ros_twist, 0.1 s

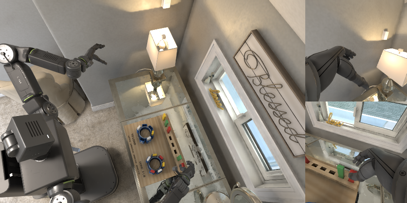R 652 -273 909, 6 50 -86, 99 -12 0, 30, tips 13 18 105, 20 60 105, 5 61 105, -8 34 55, -18 32 50. L 444 405 1200, 78 2 -62, -21 -93 -29, 81, tips 13 10 103, 18 -89 104, 3 -90 105, -11 -90 102, -24 -88 86. Base. Camera 364 -286 2045, 22 36 -91, 91 -41 6

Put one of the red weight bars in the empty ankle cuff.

right_twist: {linear: {x: 0.000, y: 0.000, z: 0.000}, angular: {x: 0.00, y: 0.00, z: 0.00}}
right_gripper: {position: 0.030}
right_thumb: {thumb_x: 0.000, thumb_y: 0.000, thumb_z: 0.000}
right_index: {index_x: 0.000, index_y: 0.000, index_z: 0.000}
right_middle: {middle_x: 0.000, middle_y: 0.000, middle_z: 0.000}
right_ring: {ring_x: 0.000, ring_y: 0.000, ring_z: 0.000}
right_little: {little_x: 0.000, little_y: 0.000, little_z: 0.000}
left_twist: {linear: {x: 0.000, y: 0.000, z: 0.000}, angular: {x: 0.00, y: 0.00, z: 0.00}}
left_gripper: {position: 0.081}
left_thumb: {thumb_x: 0.000, thumb_y: 0.000, thumb_z: 0.000}
left_index: {index_x: 0.000, index_y: 0.000, index_z: 0.000}
left_middle: {middle_x: 0.000, middle_y: 0.000, middle_z: 0.000}
left_ring: {ring_x: 0.000, ring_y: 0.000, ring_z: 0.000}
left_little: {little_x: 0.000, little_y: 0.000, little_z: 0.000}
cmd_vel: {linear: {x: 0.000, y: 0.000}, angular: {z: 0.00}}
